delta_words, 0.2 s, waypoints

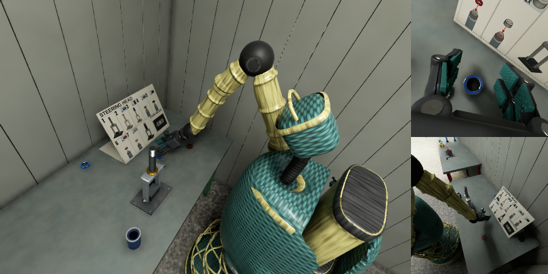R -117 816 788, -71 70 2, 4 1 100, 66. Camera 887, 12 65 75, 98 -18 0

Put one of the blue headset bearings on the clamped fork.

R left 1 down 16 tipaway 0 close 9
